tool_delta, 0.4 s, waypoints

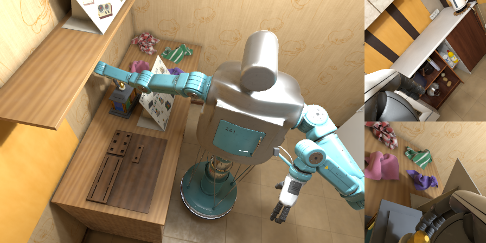R -314 1067 1027, 0 100 0, 74 0 68, 23, tips 14 26 124, 23 64 125, 7 64 125. L 383 798 233, 0 100 0, 33 0 94, 96, tips 15 12 123, 21 -106 124, 4 -106 125. Base. Camera 1271, 5 82 58, 100 -7 0

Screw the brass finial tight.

R500500500500499498503t500498500i500501500m500501500 L500500500 B500500500
